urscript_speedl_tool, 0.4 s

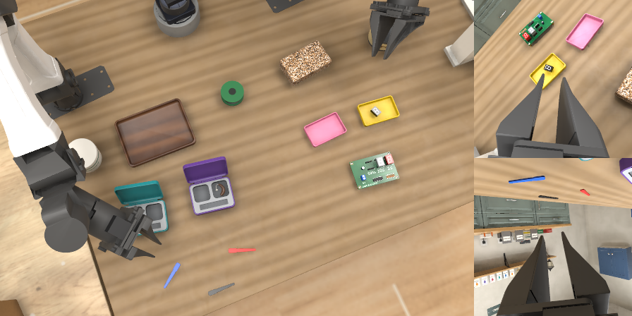R -152 841 50, 75 53 -39, 43 6 90, 22. L 282 812 424, -12 61 -78, -74 47 48, 22. Camera 1817, 0 97 25, 100 0 0

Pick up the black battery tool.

speedl(in_tool([-0.029, -0.029, 0.109, -0.56, 0.16, -0.41]), a=5) # right
rq_move(180) # right
speedl(in_tool([0.042, -0.007, 0.052, -0.16, 0.08, 0.70]), a=5) # left
rq_move(180) # left
